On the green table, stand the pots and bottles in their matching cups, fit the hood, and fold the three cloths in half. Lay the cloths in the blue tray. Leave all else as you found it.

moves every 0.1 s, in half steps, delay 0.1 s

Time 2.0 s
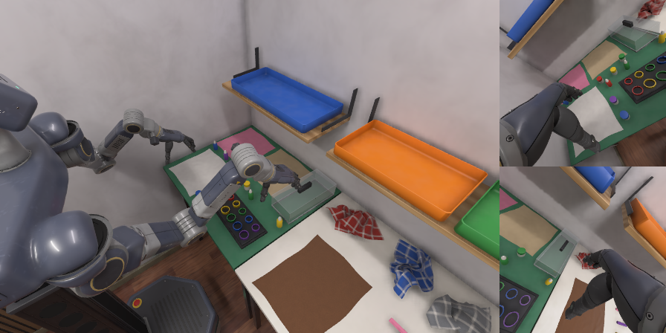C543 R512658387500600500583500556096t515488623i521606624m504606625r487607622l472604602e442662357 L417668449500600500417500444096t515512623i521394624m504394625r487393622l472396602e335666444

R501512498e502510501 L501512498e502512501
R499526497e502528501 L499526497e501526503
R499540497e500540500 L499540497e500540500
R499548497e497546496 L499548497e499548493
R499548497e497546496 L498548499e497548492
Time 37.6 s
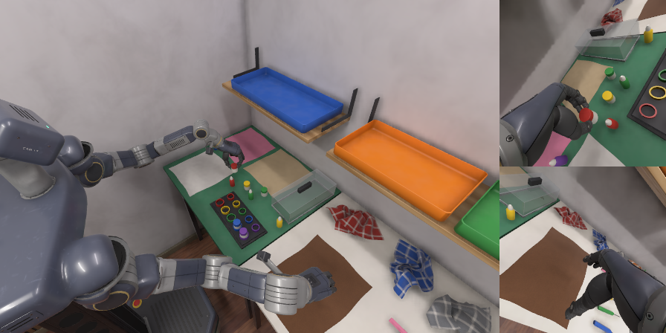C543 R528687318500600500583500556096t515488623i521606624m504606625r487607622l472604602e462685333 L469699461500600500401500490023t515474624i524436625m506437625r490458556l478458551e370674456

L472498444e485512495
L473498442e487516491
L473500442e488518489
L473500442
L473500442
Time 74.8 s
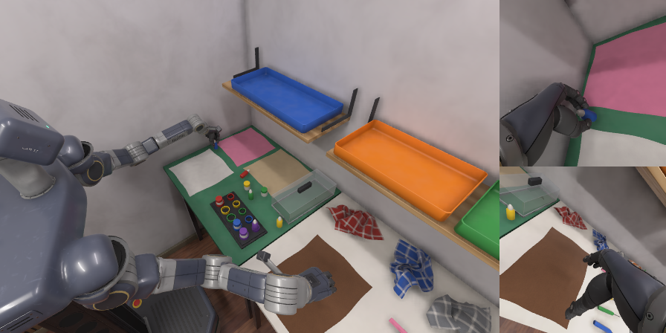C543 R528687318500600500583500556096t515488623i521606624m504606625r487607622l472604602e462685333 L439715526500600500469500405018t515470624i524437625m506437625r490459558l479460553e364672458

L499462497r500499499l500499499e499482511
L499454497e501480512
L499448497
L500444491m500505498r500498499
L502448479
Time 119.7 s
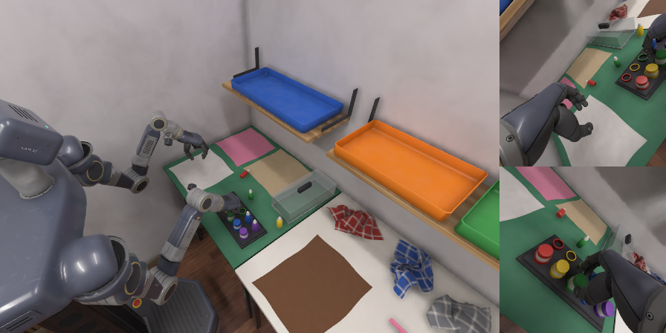C543 R466712405500600501572499570023t515528624i524566625m506566625r490543556l478542551e413704331 L430684464500600500403500476033t515478624i524430625m506430625r490460566l479461560e362693439

R499508497
hold
R500502500
hold
R499498497
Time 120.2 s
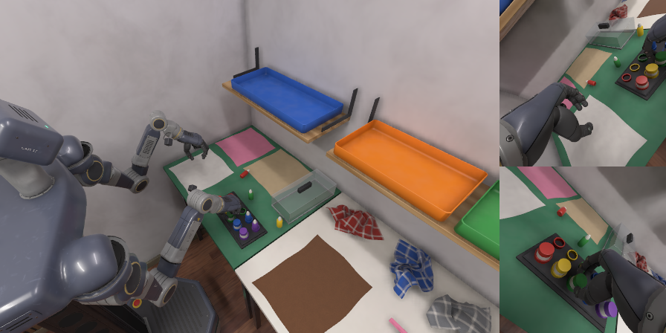C543 R466714405500600501572499570023t515528624i524566625m506566625r490543556l478542551e413704330 L430684464500600500403500476033t515478624i524430625m506430625r490460566l479461560e362693439

hold
Rt501509499i499495499
Rt500503500i500498500m500499500
Rt500499500i500501500m500501500
Rt500498499i500502500m500502500
Rt500497500i500504500m500503500
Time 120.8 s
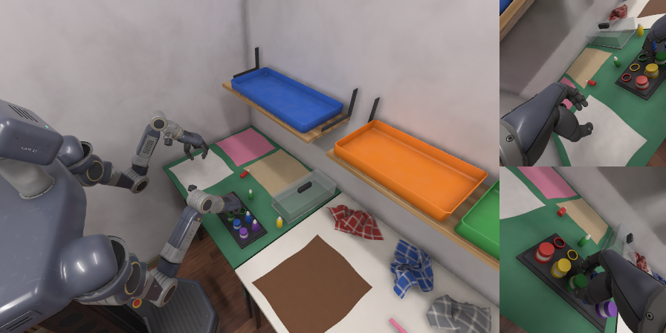C543 R466714405500600501572499570025t515526625i524567626m506567625r490543556l478542551e413704330 L430684464500600500403500476033t515478624i524430625m506430625r490460566l479461560e362693439

Rt500496500i500504500m500504500
Rt500493500i500507500m500507500r500499502l500499504
Rr500498506l500499503
Rr500499504l501498506
Rl500499503
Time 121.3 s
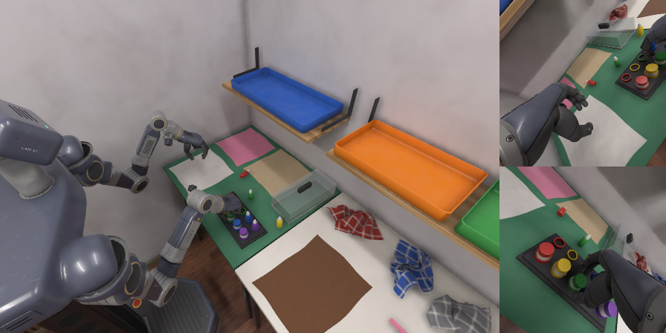C543 R466714405500600501572499570040t514519624i524575626m506574625r490541560l478541554e413704330 L430684464500600500403500476033t515478624i524430625m506430625r490460566l479461560e362693439

Rr500500502l500500503
Rl500500502
Rr500500502
Ri499500500r500500502l501500501
Rr500500502l501500501
Rr500500502
R499496497
R499490497r500499501
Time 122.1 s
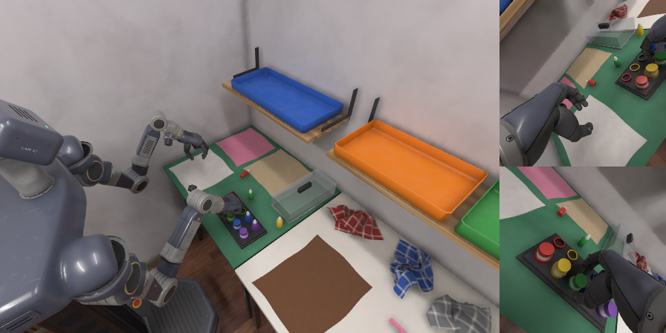C543 R466714405500600501572499570042t514518624i523575626m506575625r490541565l479540559e413704330 L430684464500600500403500476033t515478624i524430625m506430625r490460566l479461560e362693439

R501480498r500499501
R501474498
R499466497
R499460497e497488532
R502454501
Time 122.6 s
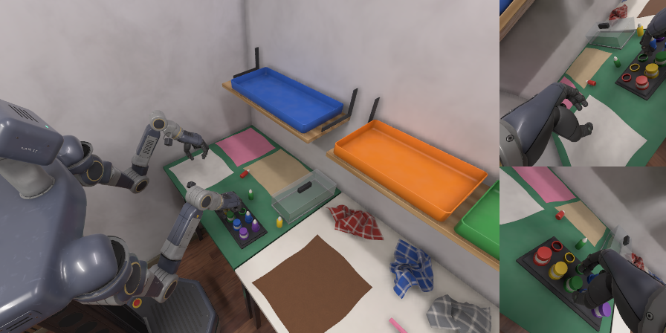C543 R466708405500600501572499570042t514518624i523575626m506575625r490540566l479540559e414703333 L430684464500600500403500476033t515478624i524430625m506430625r490460566l479461560e362693439

R504452504500498500500
R514466516500494500500
R521484529500488500500
R527494536500486500500
R527498536500486500500
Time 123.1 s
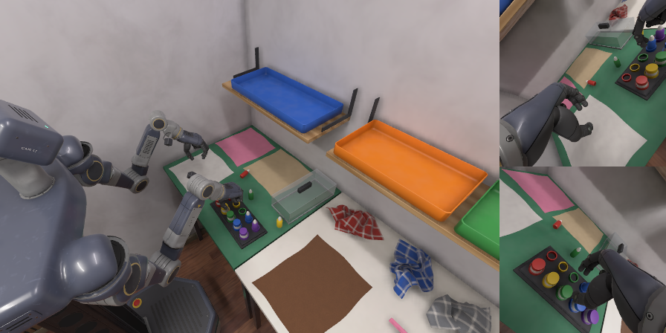C543 R469699409500600501568499573042t514518624i523575626m506575625r490540566l479540559e415698344 L430684464500600500403500476033t515478624i524430625m506430625r490460566l479461560e362693439

R527498536500486500500
R527498536500486500500
R528498534500486500500
R528498534503486499500
R526500533503486499500
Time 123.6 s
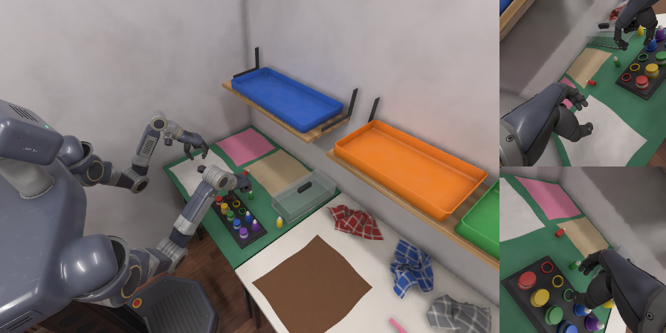C543 R477698420500600500558500582042t514518624i523575626m506575625r490540566l479540559e421693352 L430684464500600500403500476033t515478624i524430625m506430625r490460566l479461560e362693439

R524500532500486500500
R522498531500488500500
R521498529501490498500
R520500523501490498500
R516502522502490501500
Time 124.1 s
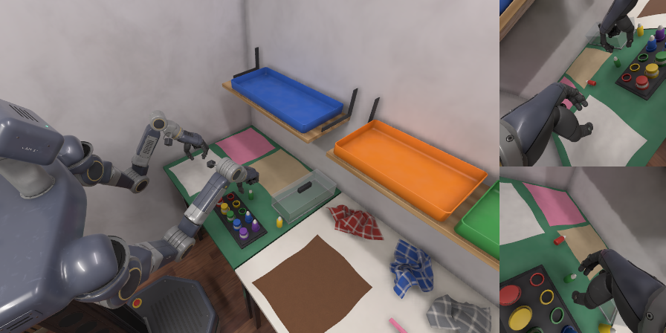C543 R484699429500600500547500588042t514518624i523575626m506575625r490540566l479540559e427687358 L430685464500600500403500476033t515478624i524430625m506430625r490460566l479461560e362693439

R514504516502492501500
R512508513
R507510508500496500500
R503510504
R500508500
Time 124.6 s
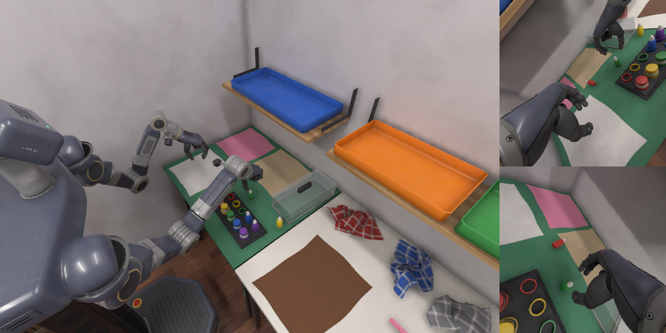C543 R488701434500600500541500591042t514518624i523575626m506575625r490540566l479540559e431684360 L430684464500600500403500476033t515478624i524430625m506430625r490460566l479461560e362693439

R499506497
R499504497
hold
hold
hold
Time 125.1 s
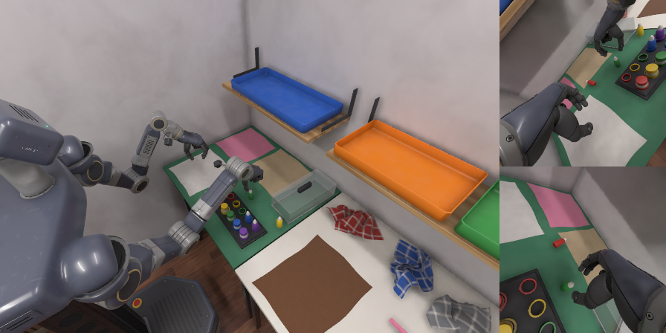C543 R488702435500600500541500591042t514518624i523575626m506575625r490540566l479540559e431684360 L430684464500600500403500476033t515478624i524430625m506430625r490460566l479461560e362693439

R499500497
R499504497
R499510497
R499516497
R499520497
R499522497
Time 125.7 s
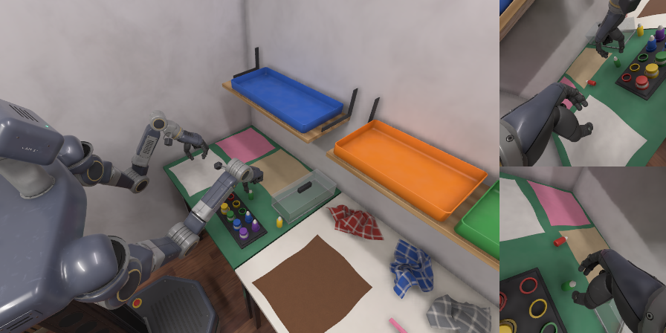C543 R488706435500600500541500591042t514518624i523575626m506575625r490540566l479540559e431685359 L430684464500600500403500476033t515478624i524430625m506430625r490460566l479461560e362693439

R501522498e493504496
R501522498
R499522497
R500522496
R499520497
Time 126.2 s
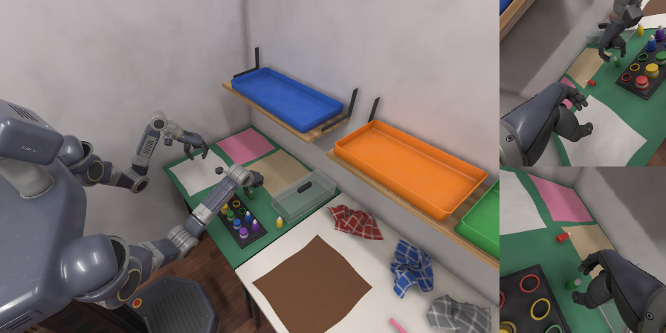C543 R488712435500600500541500591042t514518624i523575626m506575625r490540566l479540559e429687358 L430684464500600500403500476033t515478624i524430625m506430625r490460566l479461560e362693439

R499518497
R499516497
R501512498
R501508498
R499504497
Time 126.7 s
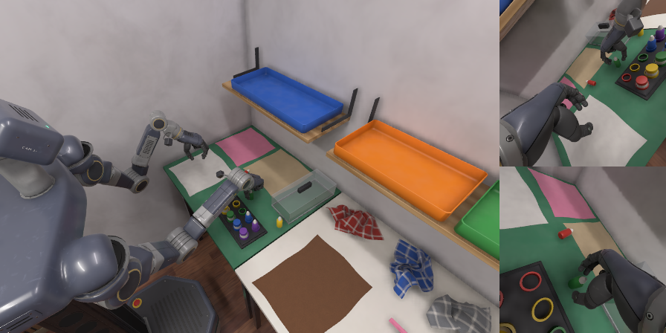C543 R488717435500600500541500591042t514518624i523575626m506575625r490540566l479540559e429688356 L430684464500600500403500476033t515478624i524430625m506430625r490460566l479461560e362693439

hold
hold
Rt501504500i500495500m500496500
Rt501505500i500494500m500495500
Rt500505500i500494500m500495500
Rt500504500i500494500m500495500
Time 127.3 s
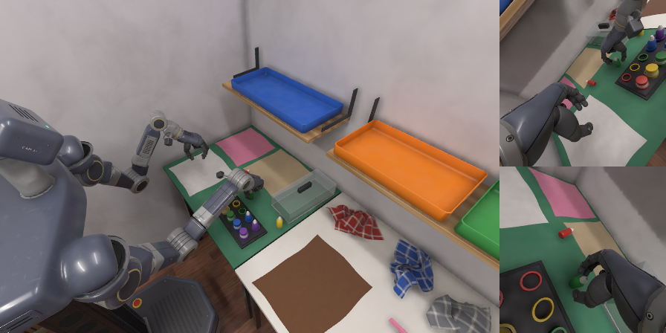C543 R488717435500600500541500591033t515522624i523570626m506571625r490540566l479540559e429688356 L430684464500600500403500476033t515478624i524430625m506430625r490460566l479461560e362693439

Rt500504500i500494500m500495500
Rt500504500i500494500m500495500
Rt500504500i500494500m500495500
Rt500505500i500494500m500495500
Rt500500499i500498500m500495500
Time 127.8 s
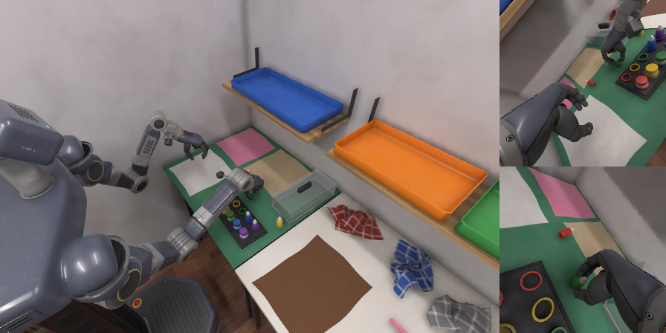C543 R488717435500600500541500591020t515527625i524562626m506563626r490540566l479540559e429688356 L430684464500600500403500476033t515478624i524430625m506430625r490460566l479461560e362693439

Rt500499500i500499499m500494500
Rt500504499i500496498m500499499
Rt501510499i500495499m500499499r500500499
Rt501513497i499494499m500499498r500500497l500500497
Rt501511498m500497499
